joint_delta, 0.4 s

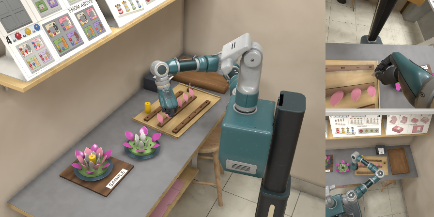R joints 81 71 -79 108 108 -101 -91, 400 -303 114, 11 -29 -95, -65 70 -29, 0, tips 15 40 123, 23 51 125, 5 52 124, -10 43 56, -22 42 51. Torso joints 648. Base. Camera -10 1113 1125, 25 -79 -56, -95 -30 0

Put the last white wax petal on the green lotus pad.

R502437500514469453405500t501518493i498488495m501492497r500500500l500500500 B500500500
